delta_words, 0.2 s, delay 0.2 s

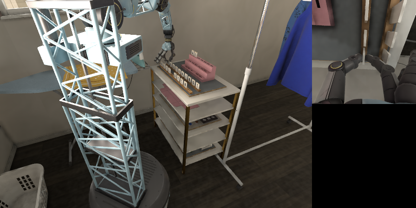R 91 640 1657, 0 100 0, -93 0 -37, 3, tips 0 -15 176, 30 125 157, 0 11 179, -30 123 158. Base. Camera 709, -2 57 82, 100 4 0

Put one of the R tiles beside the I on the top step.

R up 3 close 3t500506496i500492507m500489494r500490507 B500500500
